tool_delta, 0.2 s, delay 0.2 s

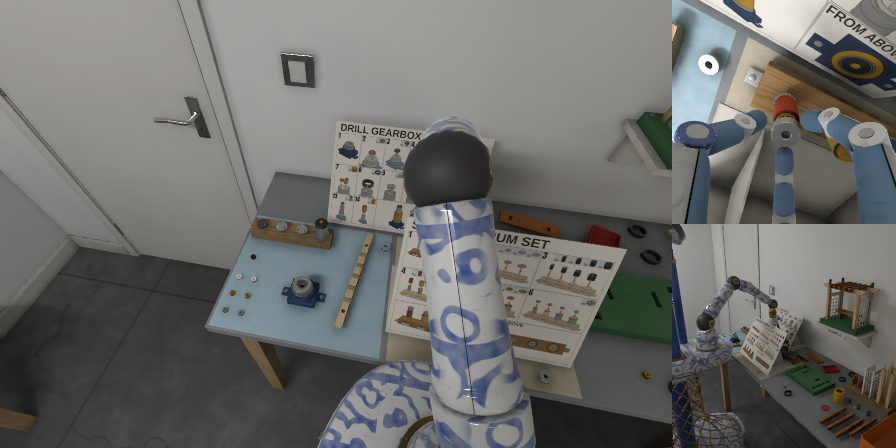R 250 667 521, 0 100 0, 97 0 -24, 35, tips 0 -25 147, 22 13 147, -22 13 147. Base. Camera 781, 0 78 63, 100 0 0

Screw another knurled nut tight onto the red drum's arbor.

R501501500500500388499t500500500i499499499m500500500 B500500500
